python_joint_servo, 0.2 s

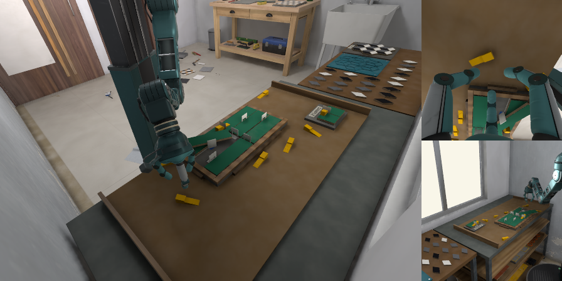R joints 70 35 89 14 -86 164, 290 -481 91, 1 2 -100, -65 76 1, 53, tips 0 -34 152, 30 18 152, -30 17 152. Torso joints 635. Base. Camera 521 -842 563, -26 72 -64, 96 28 -7
arm.servo_j([1.214, 0.602, 1.551, 0.239, -1.500, 2.857])
arm.gripper.move(0.053)
arm.move_thumb(0.000, -0.034, 0.152)
arm.move_index(0.030, 0.018, 0.152)
arm.move_middle(-0.030, 0.017, 0.152)
torso.move(0.635)
base.move(0.000, 0.000, 0.000)

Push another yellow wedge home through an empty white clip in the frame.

arm.servo_j([1.219, 0.648, 1.423, 0.181, -1.395, 2.888])
arm.move_index(0.031, 0.018, 0.153)
